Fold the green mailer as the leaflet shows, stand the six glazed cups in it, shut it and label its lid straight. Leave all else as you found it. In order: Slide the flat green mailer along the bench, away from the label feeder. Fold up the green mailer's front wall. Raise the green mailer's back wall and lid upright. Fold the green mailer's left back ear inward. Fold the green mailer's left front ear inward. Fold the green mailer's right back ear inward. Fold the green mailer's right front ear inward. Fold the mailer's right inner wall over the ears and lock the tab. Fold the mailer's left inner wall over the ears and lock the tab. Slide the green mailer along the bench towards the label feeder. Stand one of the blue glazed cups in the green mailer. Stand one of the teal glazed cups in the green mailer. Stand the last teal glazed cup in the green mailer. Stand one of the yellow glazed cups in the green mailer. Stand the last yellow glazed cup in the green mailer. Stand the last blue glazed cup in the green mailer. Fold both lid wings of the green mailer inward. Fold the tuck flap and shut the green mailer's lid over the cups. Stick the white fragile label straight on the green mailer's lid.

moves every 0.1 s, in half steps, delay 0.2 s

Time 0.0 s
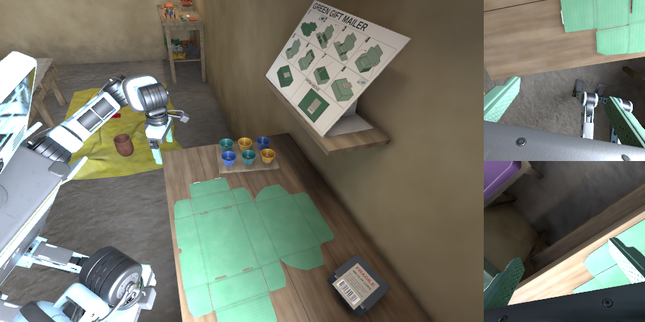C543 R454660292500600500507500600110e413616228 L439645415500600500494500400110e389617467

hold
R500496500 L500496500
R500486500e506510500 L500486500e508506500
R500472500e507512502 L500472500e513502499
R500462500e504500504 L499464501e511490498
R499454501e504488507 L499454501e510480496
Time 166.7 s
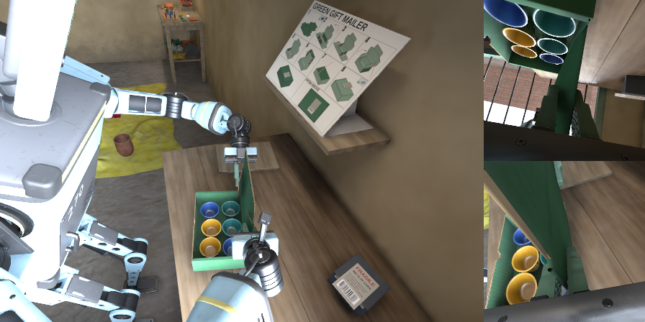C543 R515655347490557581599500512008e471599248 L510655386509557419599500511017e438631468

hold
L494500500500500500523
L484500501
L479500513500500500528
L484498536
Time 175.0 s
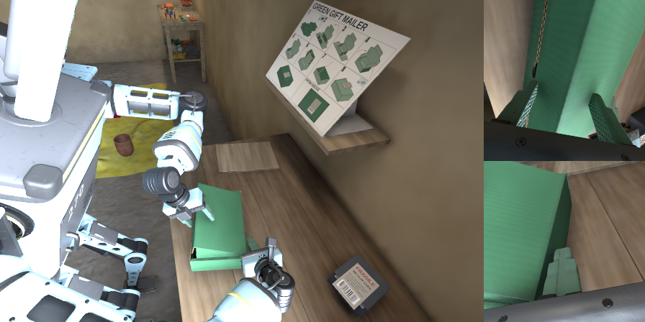C543 R518681349472547584595500532000e475622265 L479667358540591505591459510074e465609431

L480520499500500508500
L486536499
L489544499
L493542498
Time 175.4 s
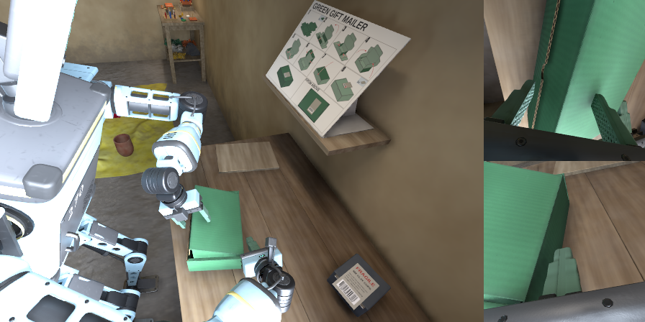C543 R518680349472547584595500532000e475622265 L476668357535594504593465510075e464611431

L496534498
L497524500
L499512501
hold
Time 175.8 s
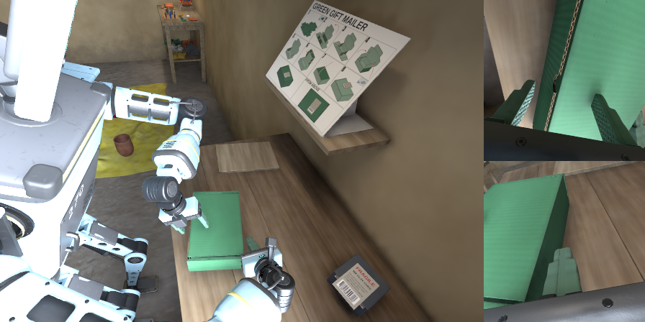C543 R518681349472547584595500532000e475622265 L474677357534594504593465510074e463616431

L500502500
hold
R500496494500502500500 L500498500
R506476468497514500500 L494476500500502500500
R510450440493526498500 L489450502500504500500
R507430432489528497500 L486438502
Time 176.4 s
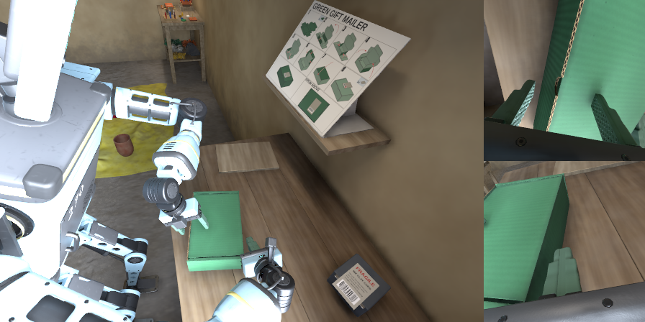C543 R518680349473547584595500531000e475622265 L474678357534594504593466510074e463617431

R497424443485522498500 L487444501501502501500
R495418453482516498500e476410441 L493466501
R494420460480510499500 L499488501
R496450474486504499500
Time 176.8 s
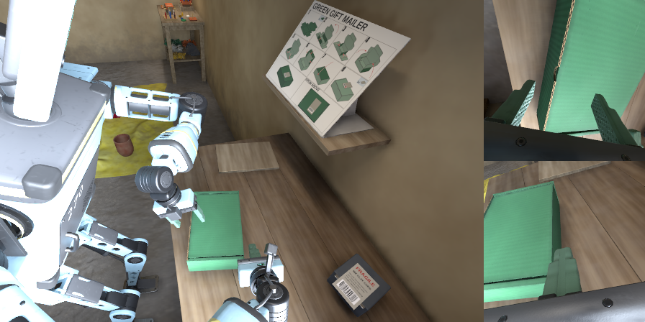C543 R519669338487552584599500515000e469609246 L471668357534594503594466509074e464611432

hold
hold
R501500501
hold
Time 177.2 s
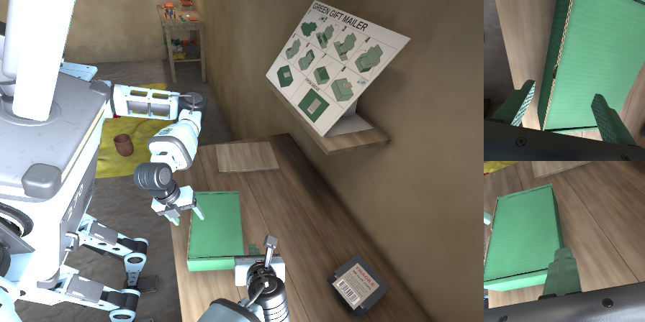C543 R518656331494562578600500508000e466597241 L471665358534594503594466508074e464610432

hold
B500500504
B500499516
L500500500 B499499532
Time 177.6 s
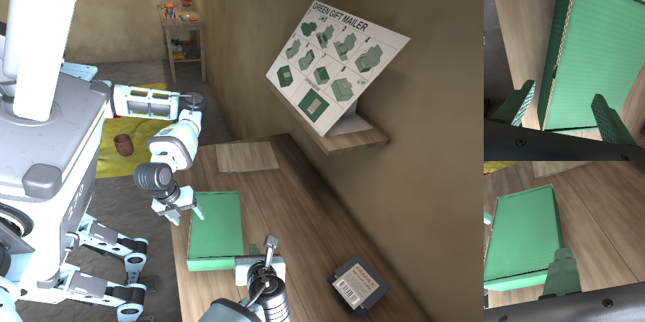C543 R518656331493562578600500509000e466597241 L471665358534594503594466508074e464610432

B498498547
B498497559
B498497567
B498497569
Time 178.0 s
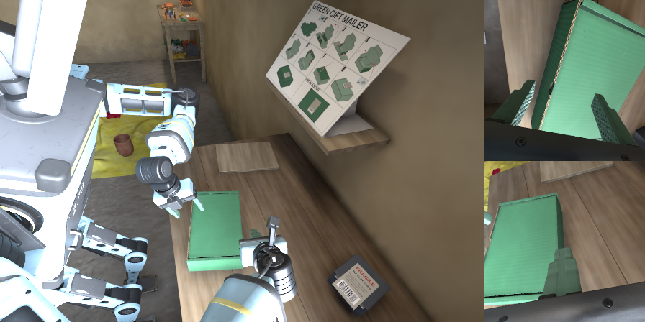C543 R519656345485562577598500519000e475597248 L469665367533594507592466518074e457610438

B498497565
B499498558
B499498547
B499499532
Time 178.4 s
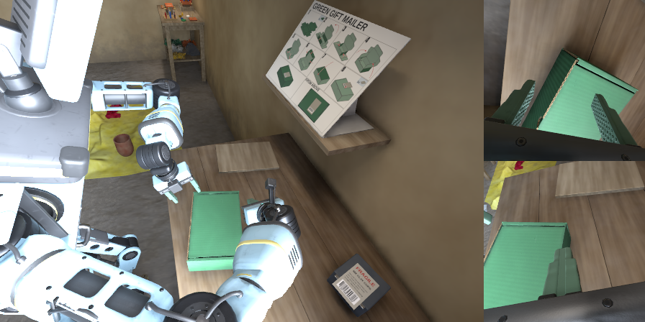C543 R517656372470562573592500539000e493597269 L464665383531594513587466536074e437610451

B499499515
hold
hold
hold
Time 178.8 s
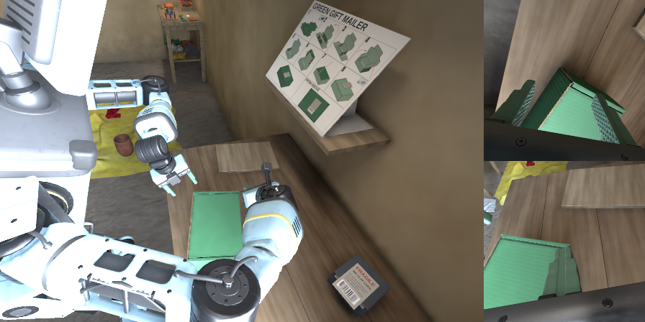C543 R514656383464562570589500546000e501597280 L460665390530594516584466543074e426610456

hold
hold
hold
R526504466498502489510 L518492517488496495491
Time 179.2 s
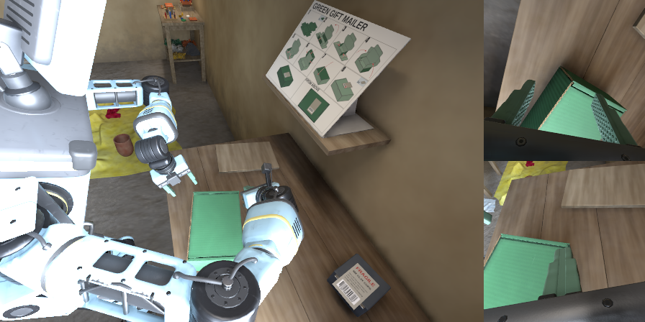C543 R514656383464562570589500546000e501597280 L461665390530594516584466543074e426610456

R555508432494504476500 L535484536474494489482
R567508419495506470500 L543480545468492486500
R565508420495506470505 L542480543467492487490
R565508420493506471500e480486451 L540480542467492487500
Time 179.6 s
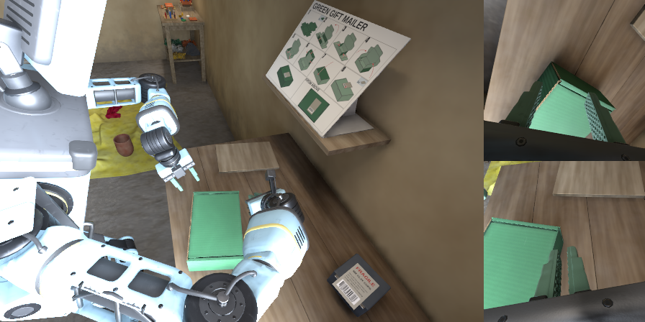C543 R522657373473567569589491544010e499596275 L465663394534594505581468550056e422610462

R567508419492506470505e481482458 L542480543468492486491
R565508420492506470500 L542478543468492486500
R567506419495506470504 L542476543468492486491
R565510420493506471500 L542480543468492488500
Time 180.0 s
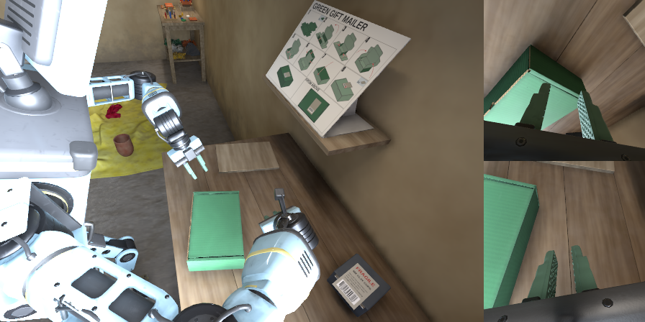C543 R535658356492574566587473541020e495593264 L474658403544589485574473561037e408613474

R565506420493506471505 L543478542468492488491
R567504422495506470500 L542476543468492486500
R565508420495506470505 L542476543468492486491e462508518
R567506419493506471500e483504475 L542476543468492486500
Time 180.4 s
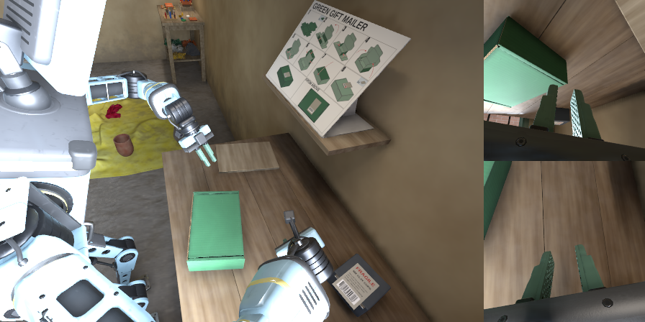C543 R549660338511577563581457539029e490594256 L483653413553579468568483571019e397616481

R565504420493506471505e481502476 L542476543468492486490
R567504419493506468500e484504479 L540476545467492487500
R565504420495506470505 L537476542471492488500
R565504420493506471500 L524486527482494492500
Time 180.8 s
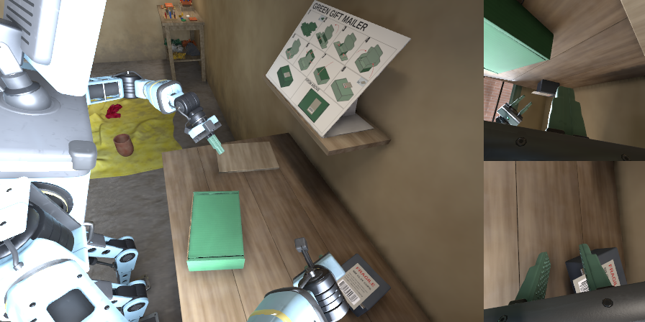C543 R564661321531575558571441538039e486595250 L492648422563563454563494578000e390619483

R561504424494506473500
R537502451495504483500
L500500500
R501498501
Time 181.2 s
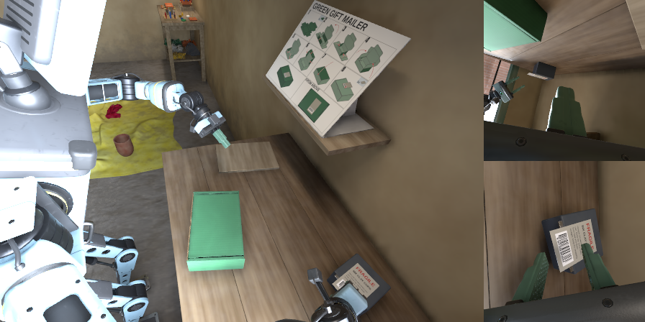C543 R576662304548570553560430539044e484598247 L496645427567554450560500580000e388621483

R501502501500502500500
hold
hold
R504528507
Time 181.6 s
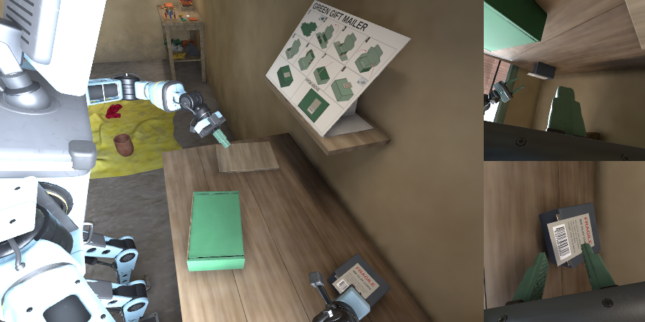C543 R577662304549570552559429539044e484598246 L496646427567555450560500580000e388621484

R512554513500500500497
R519562518
R524548518
R530530521
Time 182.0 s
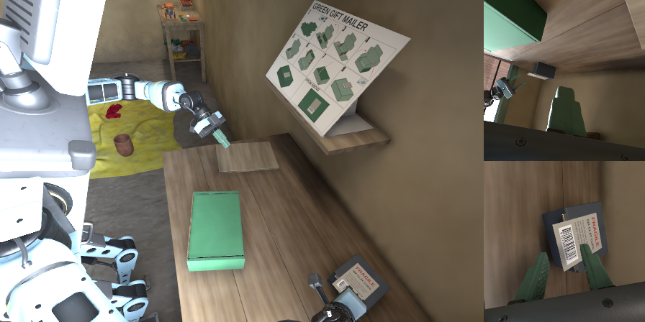C543 R578668305549570552559429539041e486600249 L496645427567555450560500580000e388621483

R534512523501500499481
R523496517
R507486505500502500482
R503478500500502500500
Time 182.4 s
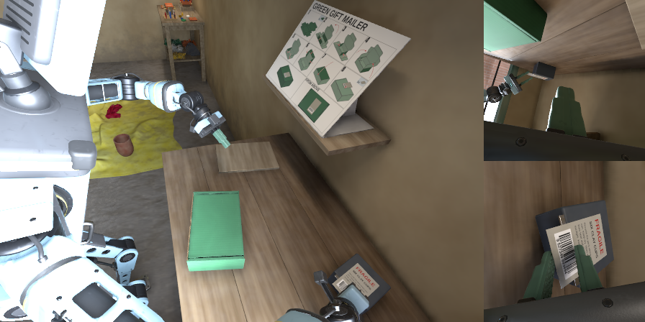C543 R585675310549569553559429539022e491606258 L496646427567555450560500580000e388621484

R507478502500500500491e500482500
R501490501
R497494500
R500478500
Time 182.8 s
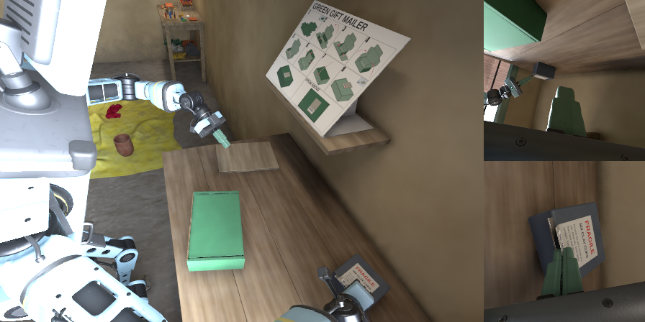C543 R586671310549569553559429538000e491604258 L496646427567555450560500580000e388621484

R504462502
R508450506500500500500
R515444511
R520434517501500499500
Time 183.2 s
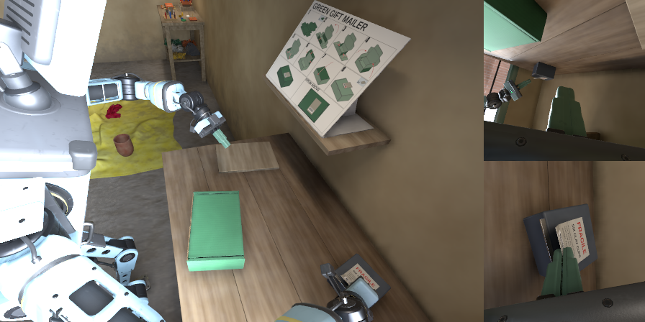C543 R586666310549570552559429538000e491601258 L496645427567555450560500580000e388621484

R519430524
R489448539502502496500
R457474554e490464482
R436490563501504499500
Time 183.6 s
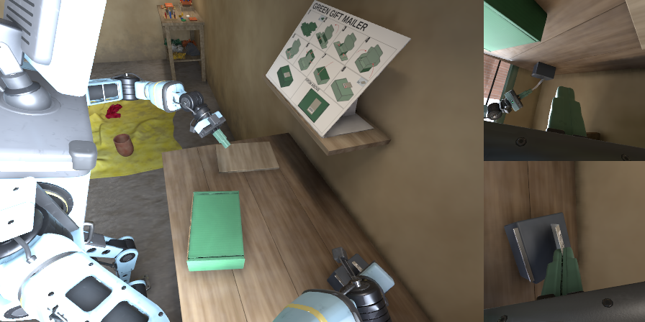C543 R590651315550569553559428538000e493596259 L496646427567555450560500580000e388621484

R428496567501504499500e487472482
R427498568503504497500e491480487
R426502567501504499500
R426500567501504499500e499496499 Le499502499
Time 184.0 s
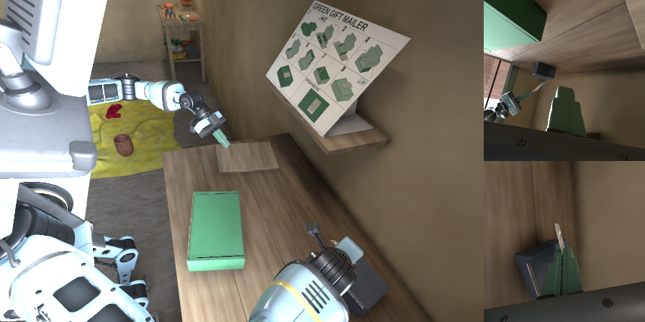C543 R578649327552567552558427536000e490589256 L496645427567555450560500580000e388622484

R430496568501504499500e501510501
R428502567501504499500e505516506
R427504568501504499500e511514515
R425498572503504497500e517508528
